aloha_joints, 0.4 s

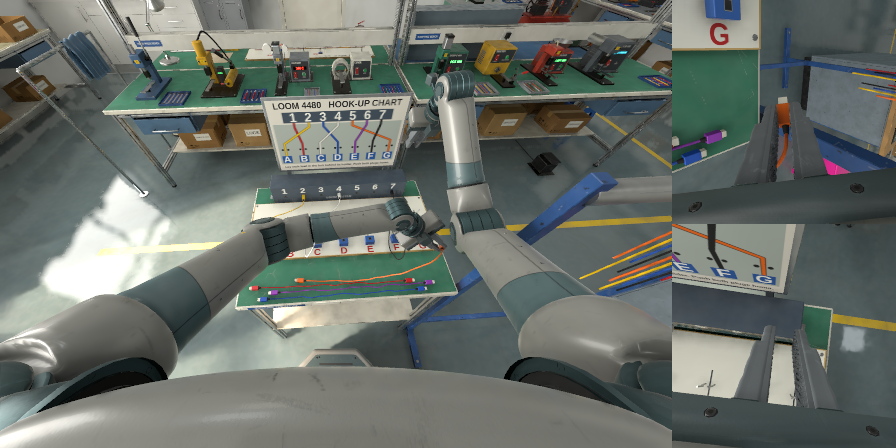R joints 51 13 -12 82 19 -102 7, 815 -271 1117, 46 4 -88, 7 -100 0, 19. L joints 51 -6 -82 79 55 -48 93, 502 -347 944, 4 -71 -71, 24 -68 69, 13. Torso joints 879. Base. Head 0 54. Camera 130 -2 1594, 58 0 -82, 0 -100 0
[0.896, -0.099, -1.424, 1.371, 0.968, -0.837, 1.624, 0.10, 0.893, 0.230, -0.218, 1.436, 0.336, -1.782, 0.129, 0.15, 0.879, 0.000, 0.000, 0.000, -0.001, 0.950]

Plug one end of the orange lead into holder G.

[0.863, -0.126, -1.275, 1.262, 1.012, -0.898, 1.977, 0.00, 0.892, 0.230, -0.218, 1.437, 0.336, -1.781, 0.129, 0.15, 0.880, 0.000, 0.000, 0.000, -0.002, 0.950]
